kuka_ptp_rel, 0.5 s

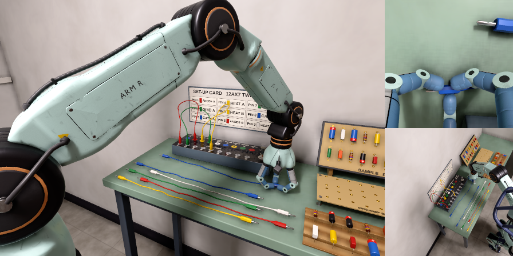R joints 15 46 77 3 48 -94, 554 -154 1, -1 0 -100, 22 98 0, 16, tips 0 -16 131, 13 4 130, -16 11 132. Torso joints 231. Base. Camera -66 -344 428, 71 61 -34, 64 -76 -3

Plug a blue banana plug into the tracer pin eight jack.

PTP_REL {A1 0.03, A2 -0.75, A3 0.11, A4 -0.02, A5 0.62, A6 0.01}
GRIP(25.1)
SET_thumb({thumb_x 0.0, thumb_y -1.9, thumb_z 0.5})
SET_index({index_x 1.6, index_y 3.4, index_z 2.0})
SET_middle({middle_x 0.6, middle_y -1.6, middle_z 1.1})
